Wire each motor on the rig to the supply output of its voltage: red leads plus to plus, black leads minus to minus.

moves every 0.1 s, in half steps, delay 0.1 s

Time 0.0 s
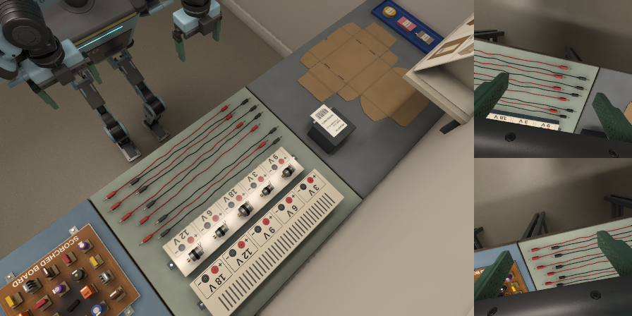C568 R407654357501600500576499565110e340628331 L482655398501600500575500566110e500627468

hold
R500496500e508508494 L500496500e506508494
R499484501e522520483 L499484501e513516484
R499468501e532518481 L499468501e514512477
R500456500499500499500e528500488 L500454500e510500476
R501446501e516472501 L500446500499500499500e500478483
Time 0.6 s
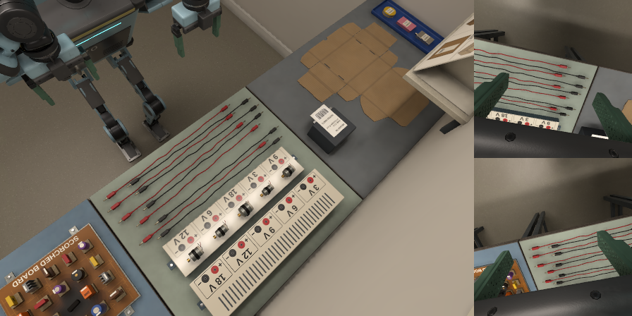C568 R407651357501600500576499565110e344630329 L482651398501600500575500566110e502629466

R499450501e503458506 L499450501e496464496
R499454501e499456507 L499454501e493456501
R500458500e497458506 L500458500e493456501
R501458499e499458507 L500458500e493458501
R500460500e497460506 L500460500e493460501
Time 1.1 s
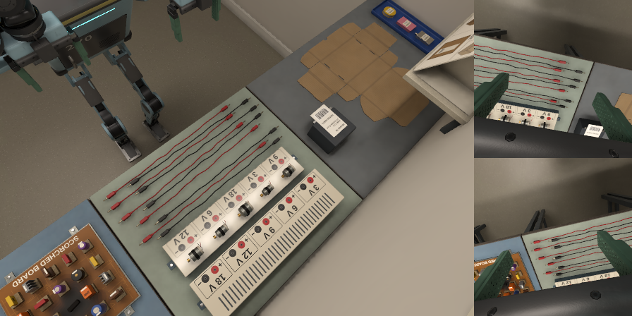C568 R407636358501600499576499565110e346621330 L482636398501600499575500566110e501620464

R500464500e497462506 L500464500e496462501
R500462500e497460506 L500462500e496460501
R501462499e497458506 L501462499e494458503
R501472499e494462503 L501472499e496462504
R501490499501500501500e496480501 L503490497501500501500e500478503
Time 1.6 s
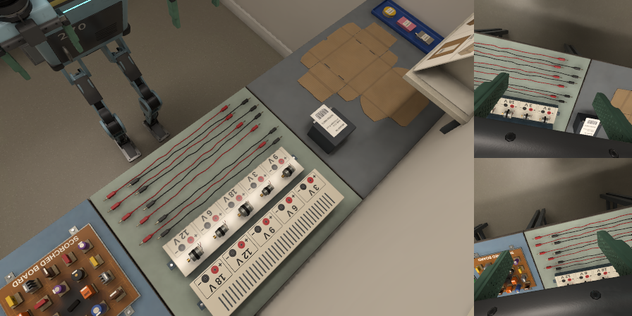C568 R407626357501600499576499565110e345609331 L482626398501600499575500566110e500609464

R501500499 L503502497e501498499
Le500502497
hold
hold
hold
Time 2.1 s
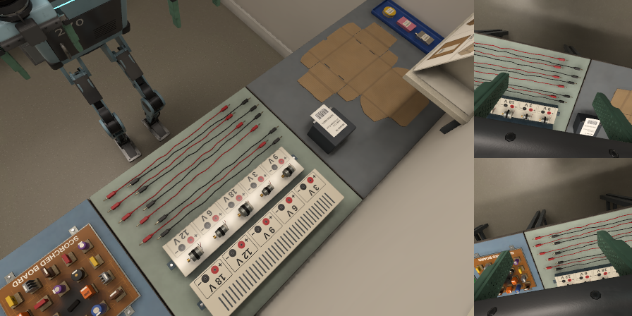C568 R407625357501600500576499565110e345607331 L482626398500600500575500566110e500606465

B504500500
B514501500
B527502500
B540503501
B551504501
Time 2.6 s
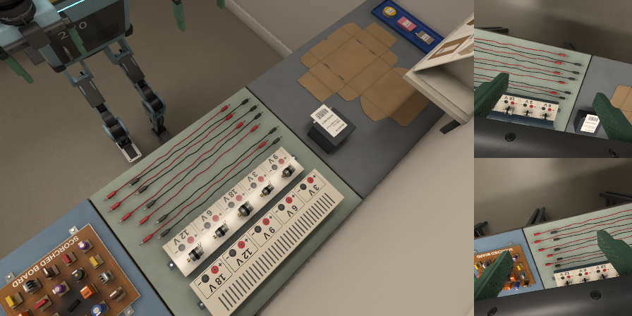C568 R412625353501600500576499565110e348607327 L487625393501600499575500566110e504606461

B558504501
B562504501
L500500500 B563504501
B560504500
B554504500
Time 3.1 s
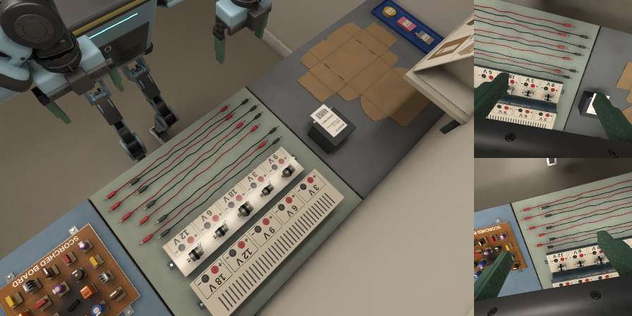C568 R436625329501600500575499566110e371607305 L511626370501600500575500566110e525606440

B546503501
B535502501
B522502500
B509501500
hold
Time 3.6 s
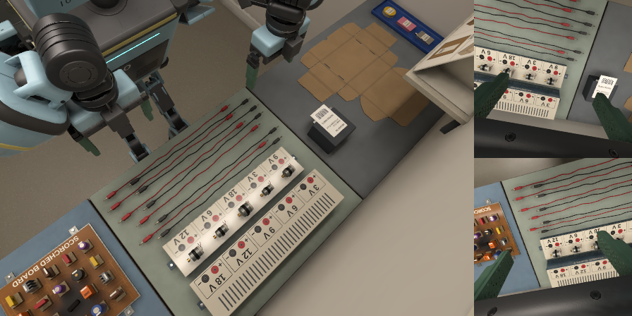C568 R451626315500600500575499566110e387607289 L526626356500600500575500566110e542606424

hold
hold
hold
hold
hold
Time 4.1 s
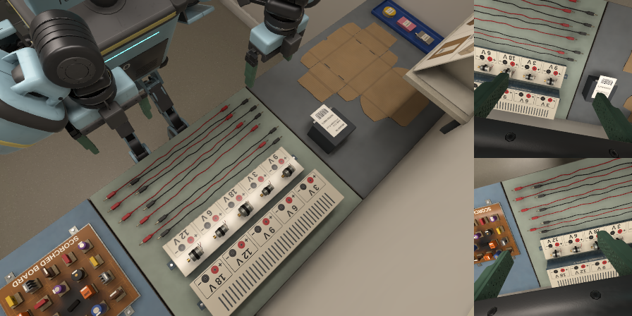C568 R450625316501600500575499566110e387607289 L525626357500600500575500566110e542606424

hold
hold
L499500499
L496502496499500501500
L492504494496498504500
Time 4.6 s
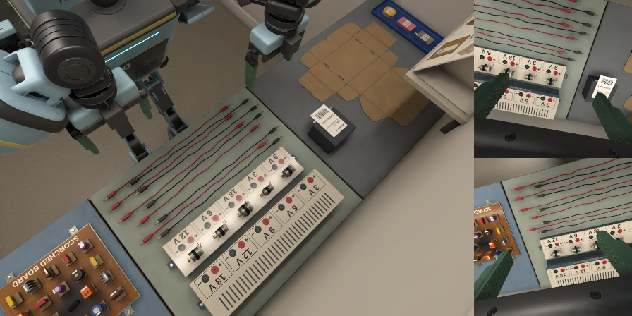C568 R450625316501600500575499566110e387607289 L525626357500600499575500566110e542606424

L487504490494496508500
L483504486493496513500e501502501
L477504483492496514500e501500504
L475504480490494516500e503504503
L469504477489492520500e504506501
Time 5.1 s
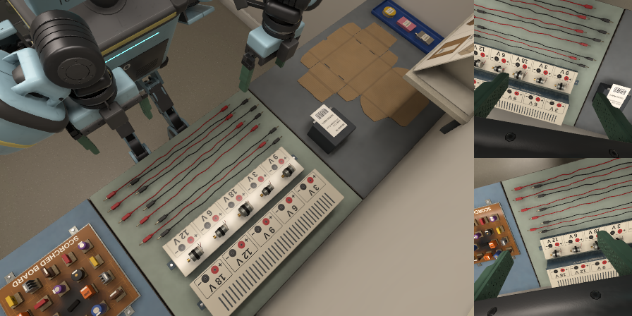C568 R450625316501600500575499566110e387607289 L520627353491599493572512568110e542607424

L463504475487492521500e504506504
L459500473486490525500e506508506
L455498472487488530500e507514504
L450492470487486533500e507514504
L448488468487484538500e507512507
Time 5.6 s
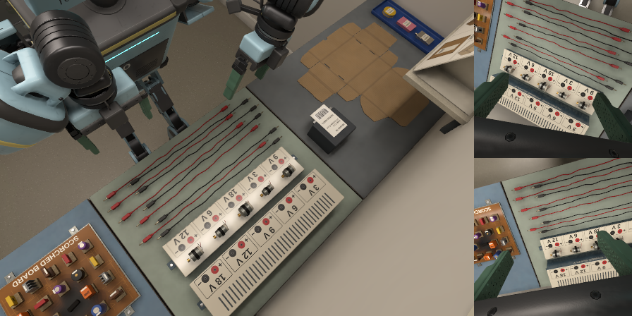C568 R450625316501600500575499566110e387607289 L510627347472594481562532572110e543609425

L446482469487482541500e507510507
L446476469490480544500e507512507
L448468468492478548500e509516508
L452462466493476552500e509516508
L455454466496474555500e509516508
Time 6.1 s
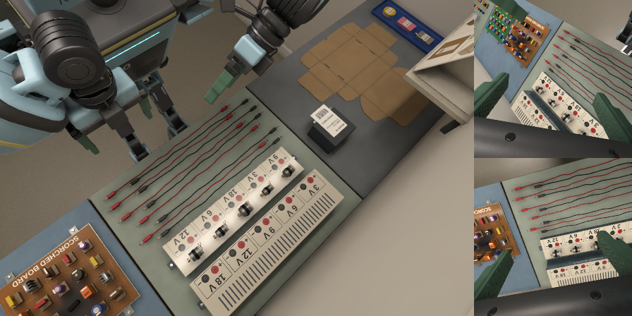C568 R450625316501600500575499566110e387607289 L495621337441572463526560576110e545612426

L462448468497474559500e509516508
L470442468500472562500e509516508
L480438466503472565500e509518508
L491432466506470568500e509518508
L504434465509470571500e509520508
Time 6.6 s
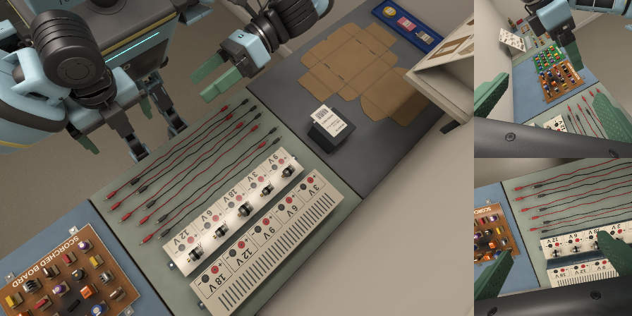C568 R450625316501600500575499566110e387607289 L486605328422532445470558576110e547616428

L517436466511470574500e509520508
L532442465514470574500e509518514
L547448465516470575500e507516510
L559458463519470578500
L568472463521470581500
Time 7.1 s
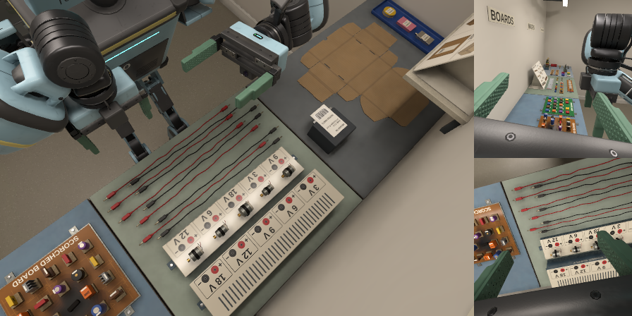C568 R450625316501600500575499566110e387607289 L494590319434489425425510565110e549620431

L573490466524470581500
L572512467528470579500
L569536467533472581500
L562558469536474581500
L557582472538472581500
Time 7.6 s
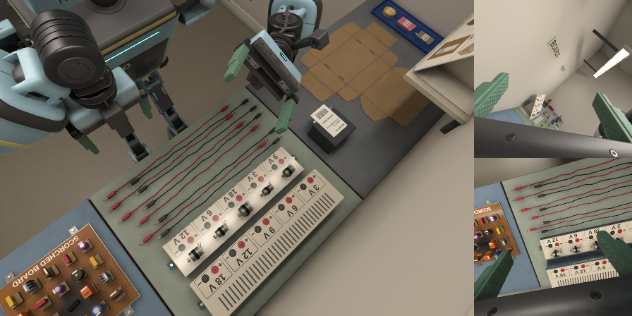C568 R450625316501600500575499566110e387607289 L513592310472476407431437536110e551624433

L551600477541470578500
Re500500500 L545616489544468575500e500500497
L541626501543464571500e497496497
L541632515543460565500e497498500
Re501498501 L541636530544458555500e499496501
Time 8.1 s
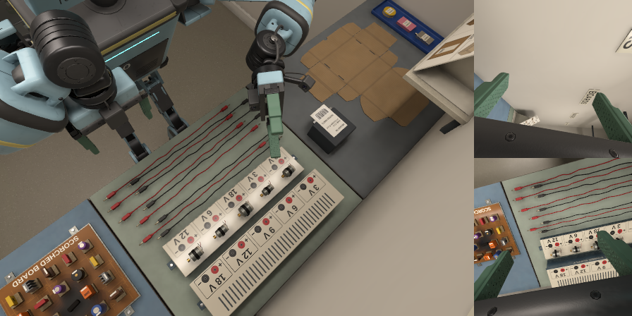C568 R450625316501600500575499566110e387607289 L526622307509508401488401491110e551625432

L545634548545456542500e499494504
L550630564548454531500e500494508
L552618580551456523500e499486513
L553612595554460514500e500488517
L550598606555464507500e500486520
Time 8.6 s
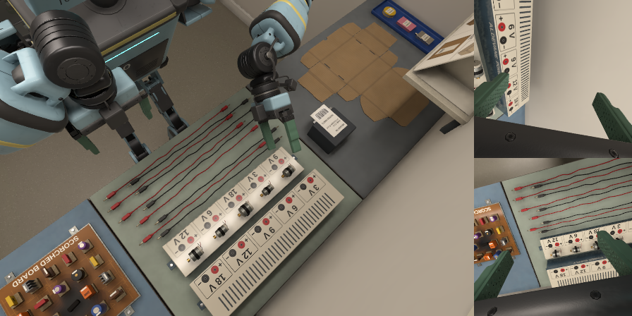C568 R450625316501600500575499566110e387607289 L539657323537555425531417454110e551624434

L544586612557468506500e500486520
L537574616557472506500e499486518
L527562617555476504500e499486518
L520548616552480504500e499488518
L514534610550482507500e499492516
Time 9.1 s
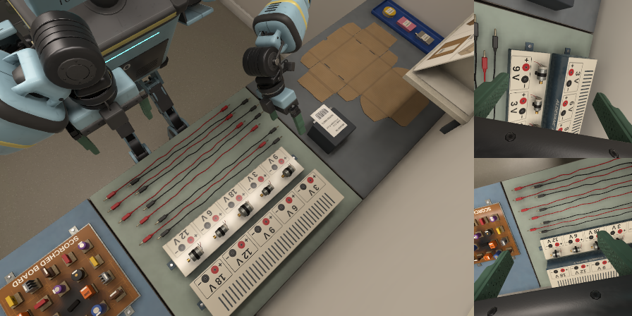C568 R450625316501600500575499566110e387607289 L549677354548583473550449431110e551621440

L507528603547484507500e499492513
L502520592542488506500e499490513
L497512582538490507500e499490513
L497508574534492508500e499496510
L497502562528492508500e500498511
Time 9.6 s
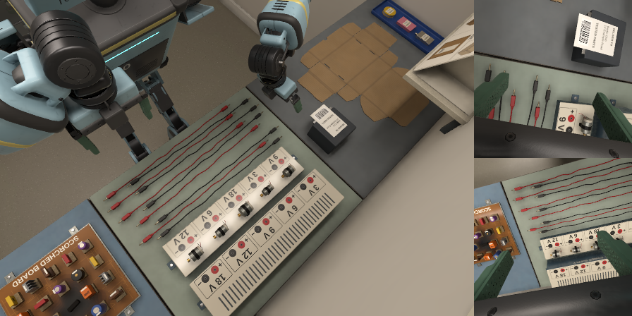C568 R450625316501600500575499566110e387607289 L550683378544589510561479424110e551619444

L494500551524494507500e499494507
L496498541518496504500
L494498531514496503500
L496498521511498503500
L499500510
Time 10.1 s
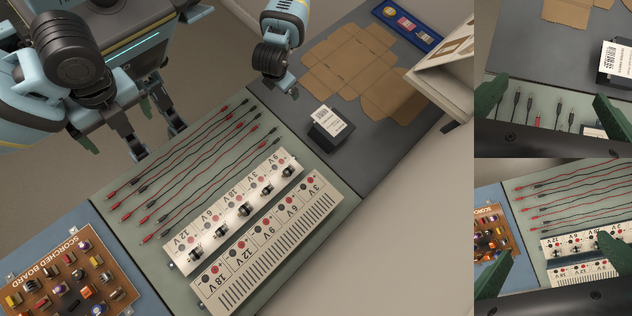C568 R450625316501600500575499566110e387607289 L548683392538587532566498425110e550618447

hold
hold
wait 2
R503502503501500499500
R504504507504500499500
R507504513507502499500
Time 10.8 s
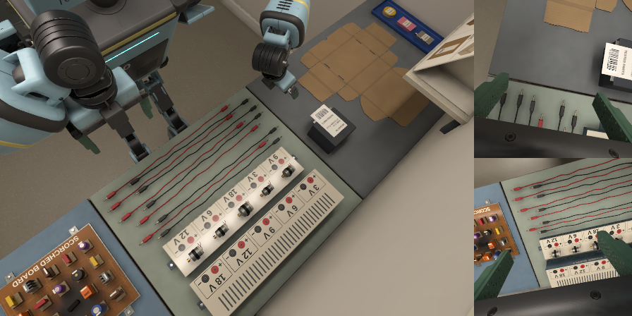C568 R450625316501600500575499566110e387607289 L548683393538587533566500425110e550618447

R509504517510502496500e499502499
R511506523514502494500e494498500
R513506527517502494500e494498500
R516506532518504493500e496502499
R517506537521506493500e496502499
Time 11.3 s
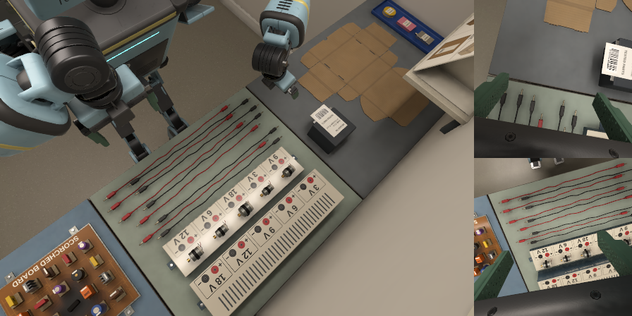C568 R453627322505599512576488564110e387607289 L548683393538587533566500425110e550618447

R518506541524506493500e496502499
R521502547528508491500e496502499
R523498551531510491500e494504497
R523494554535512493500e494504497
R524490555538512493500e494504497
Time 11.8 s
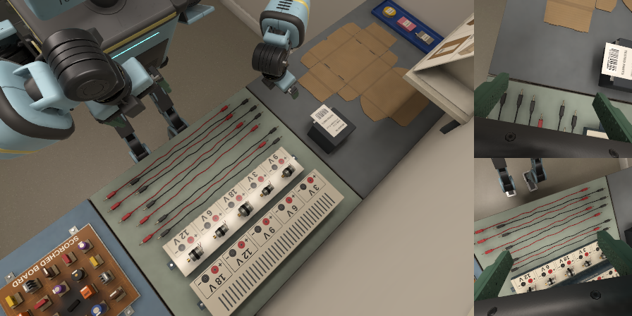C568 R459627334514592536579468552110e386608289 L548683393538587533566500425110e550618447

R527484555540516494500e494504497
R530476555544518496500e494504497
R531470554547520496500e493502499
R533464549548524497500e492506497
R537458542551528500500e493508496
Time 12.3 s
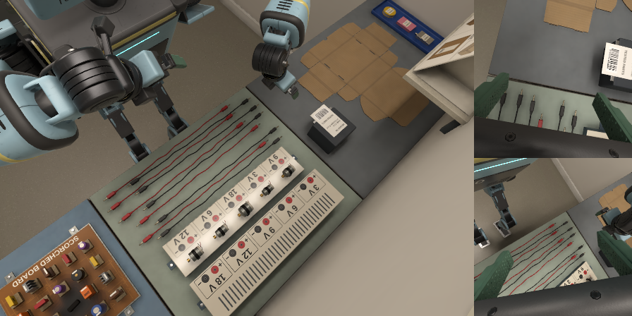C568 R467621349526571565583449522110e385608288 L548683393538587533566500425110e550618447

R541452535554530503500e492504497
R545448525555532504500e492504497
R548448514557534506500e493508496 L501502501
R551448503559536508500e493508496
R555450487561540510500e490508496
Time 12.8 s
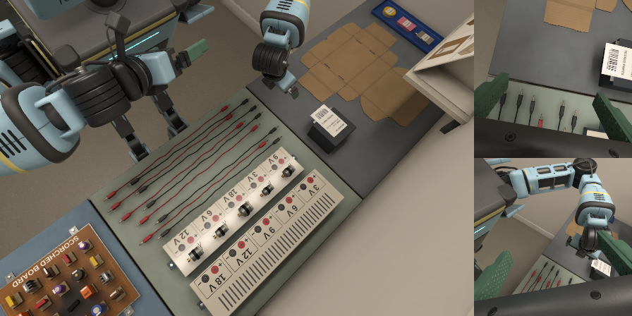C568 R479608356547534582584454471110e383610287 L549683393538587533566500425110e550618447

R558454470561542513500e490508496
R558460456561544515500e492506497
R559470440561546518500e492506497
R558484428561548521500e489506497
R554498415561550524500
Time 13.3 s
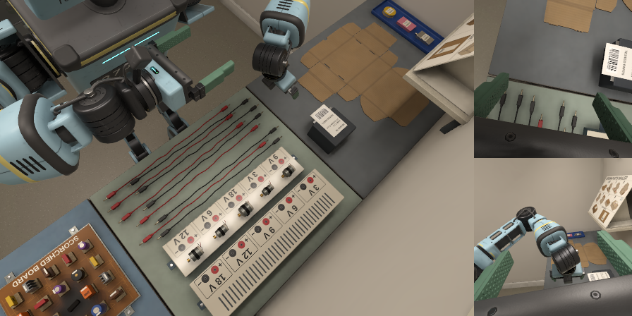C568 R494597345576499566566497424110e381611287 L549683393538587533566500425110e550618447

R548514404559552525500
R542530395557554525500
R532548391555554527500
R521562391555554530500e492506497
R507578391554556531500e490510496
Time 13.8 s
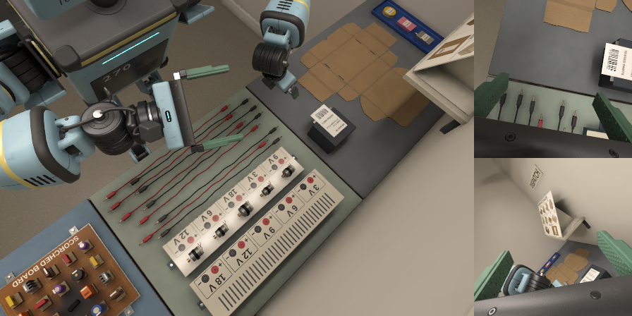C568 R505605318598496520519554418110e378612286 L549683393538587533566500425110e550618447

R493592394550556532500e492508497
R477600398545556534500e492508497
R464604405544556535500e490502499
R449612412541556535500e490504499
R436610420538556535500e493506499
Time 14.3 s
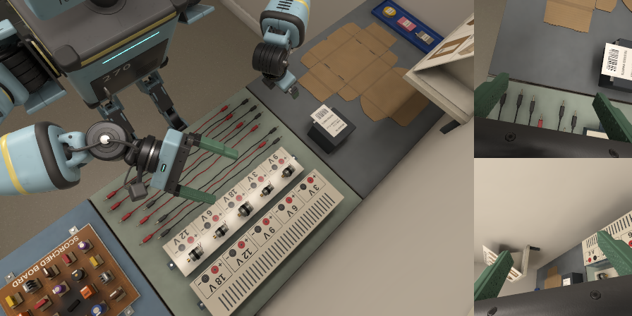C568 R500631291592528474463581455110e375615285 L549683393538587533566500425110e550618447

R425608431537556537500e492508497
R415606444534554537500
R407600458530552535500
R401592469526550537500
R400582479524546538500
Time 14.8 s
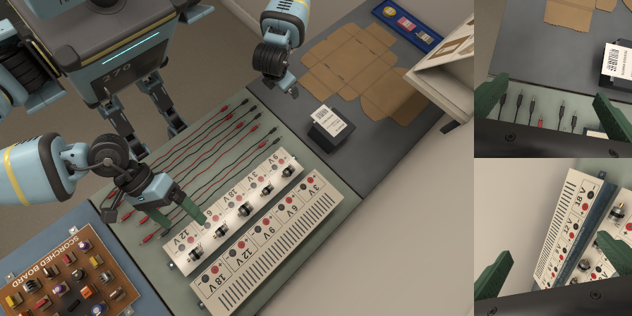C568 R478660275557566451428569509110e372617284 L549683393538587533566500425110e550618447

R400572487523544537500
R401562495518540535500
R404550503516536535500
R408540507514534534500
R414532510511530531500
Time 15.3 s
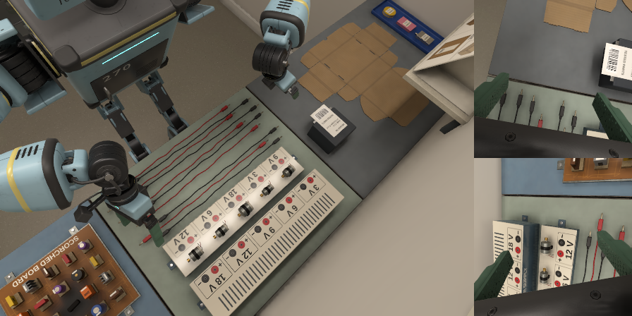C568 R454676273517586451421541545110e370619284 L549683393538587533566500425110e550618447

R421526511510526530500
R428518513509522528500
R435512514507520527500
R443508514506518523500
R451506513506516520500
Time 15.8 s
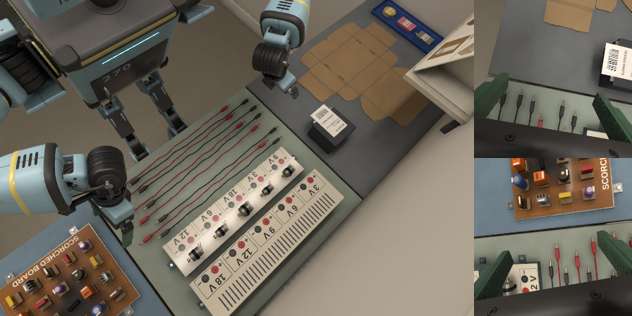C568 R431683277479590461427513567110e368620284 L549683393538587533566500425110e550618447

R459502510504512518500e497510497
R469500509503510514500
R476500507503508511500
R483500506503504508500
R492500503501502504500
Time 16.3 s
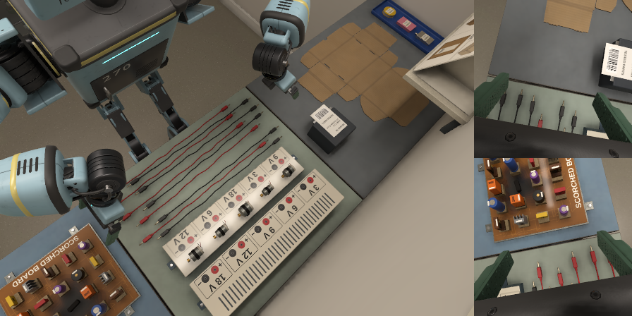C568 R422683280465587466433502574110e368622283 L549683393538587533566500425110e550618447

R496500501
hold
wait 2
E497506
E491521
E486534
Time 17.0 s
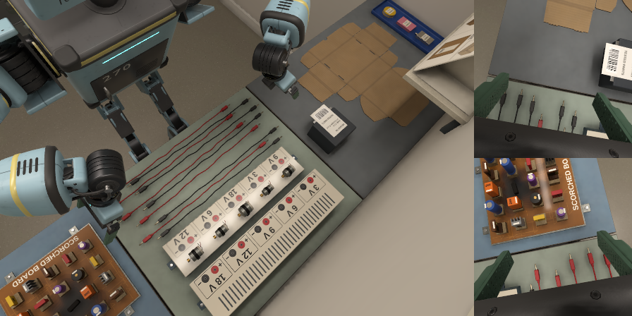C568 R421683280463587467434500575110e367622283 L549683393538587533566500425110e550618447

E486534
hold
hold
hold
hold
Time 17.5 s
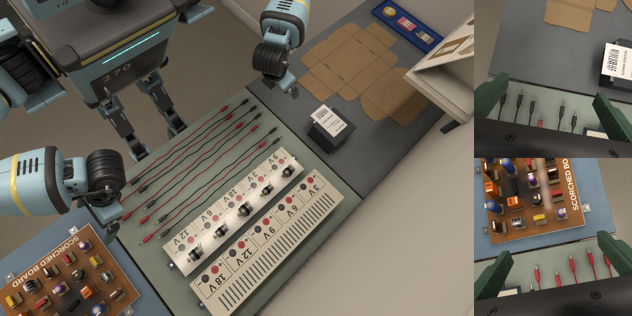C568 R421683280463587467434500575110e367622283 L549683393538587533566500425110e550618447

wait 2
R504502498499500501460 L500502497500498500460
R524512500497500503460 L500512482503498497460
R548526500495500506460e568492499 L505526461505500494460
R571538498492500509460e602484505 L508538443508500491460
R586544499491500510460e618502508 L509546433509500490460
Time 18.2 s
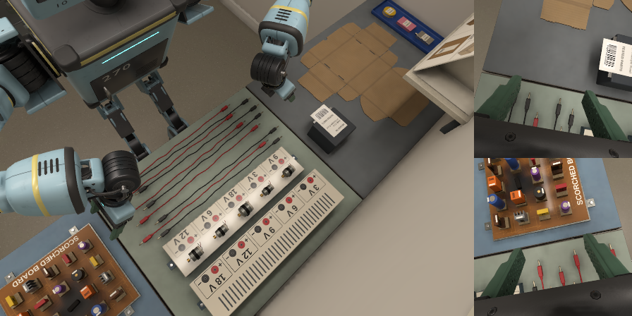C568 R426686280461585465434500575077e375621283 L549686389539585535567500425080e550619441

R591548500491500510465e621520514 L508548427509500490462
R591552500491500508500e616530520 L508550427509500490500
R591552500491500508500 L508552430508500491500
R582558501491498508500 L507560434508500491500
R558576501492498506500 L506576454505500491500e476548433
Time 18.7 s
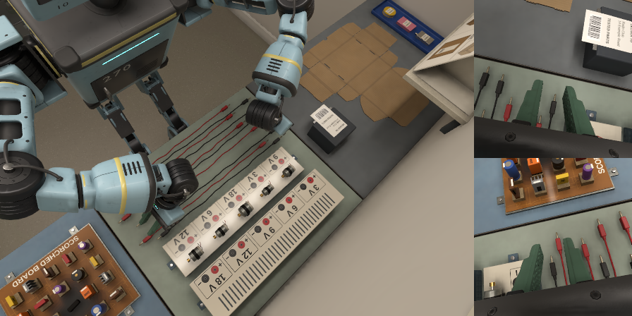C568 R450699280453578459434500575028e407626288 L551699370546578542567501426028e546626415

R531588498496498504500 L503588476502500494500e481552452
R511582499497500503500 L501580493503500497500e488548471
R501564501 L500564497e492538482
R500534500 L500536500
R500512500
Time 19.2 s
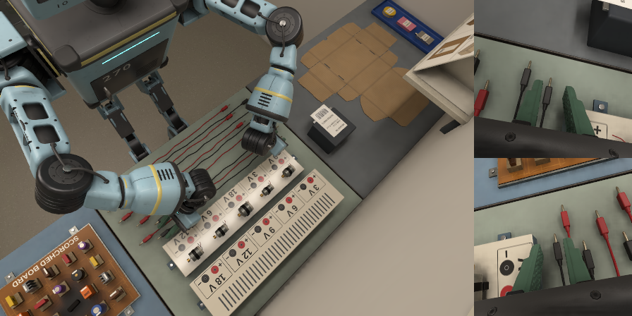C568 R459720280449574456434500575028e421640293 L552720363549574546567501426028e541638402

hold
hold
R499506499501498499491 L499504499500502500491
R499512499 L496508499
R499514499 L494510500499502501500
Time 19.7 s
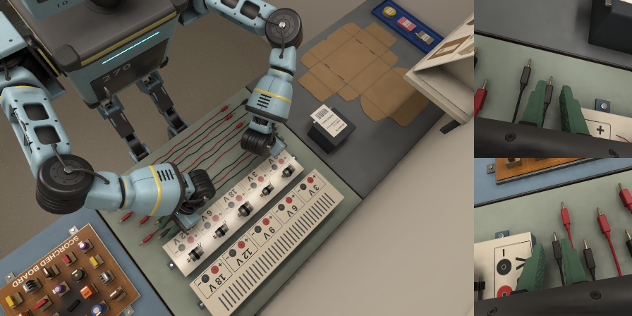C568 R459721280450574455433500575019e420642293 L551721363550574545567500425019e541639402

R499514499 L496510499
R500516500 L499512499
R500518500 L499514499
R500518500 L500518500
R500516500 L499522501
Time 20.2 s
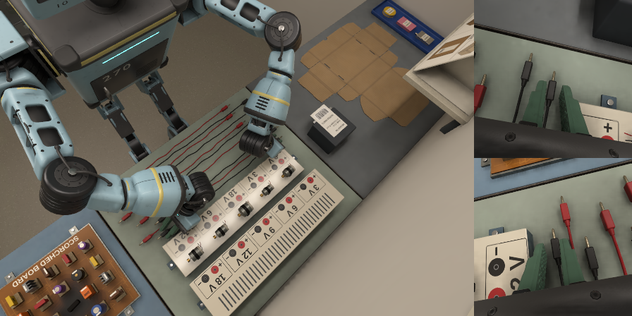C568 R458725280450574455433500575019e421644293 L551724363550575544566500425019e540641402

R500510500 L497520500
L499514499
L500508500499500499500
hold
hold
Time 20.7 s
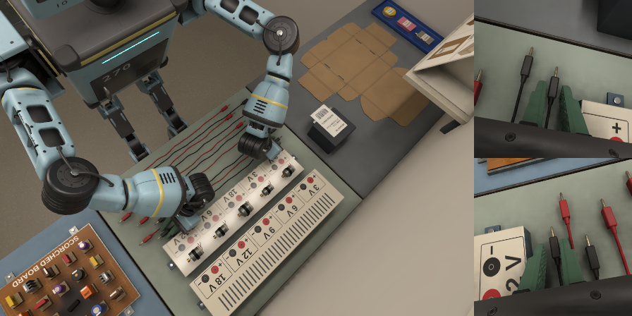C568 R458727280450574455433500575019e421646294 L550728363550574544566499425019e540644401

R501504499
R501506499
hold
hold
R500504500500500500481 L500504500500500500481
hold
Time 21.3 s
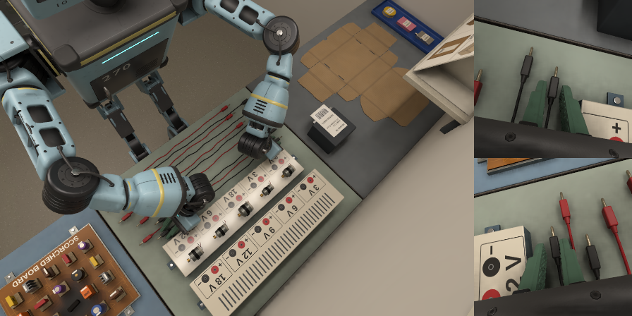C568 R458728279450574455433500575018e421646294 L550728363550574544566499425019e540644401

hold
hold
hold
hold
R500480500508500491500 L501480499492500509500
R500458500516500482500 L501458496484500518500
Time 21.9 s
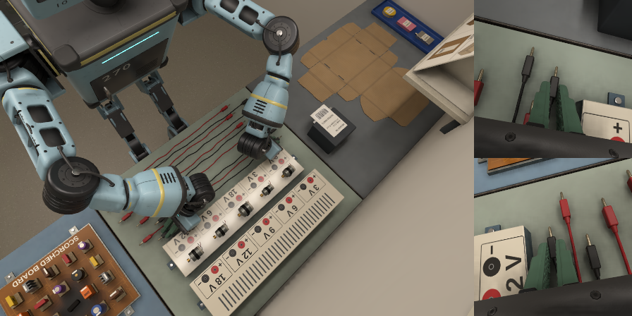C568 R458728279450574455433501575010e421646294 L550728363550574544566499425010e540644401

R498448493521502476500 L495446488479500524500
R494456489525502474500e430462468 L489454482476498527500
R495462482525502471500e424468471 L487462475475498529500e520474544
R496466480525504472500e426480475 L485466471475498528500
R496468480525504471500 L484466470473496527500
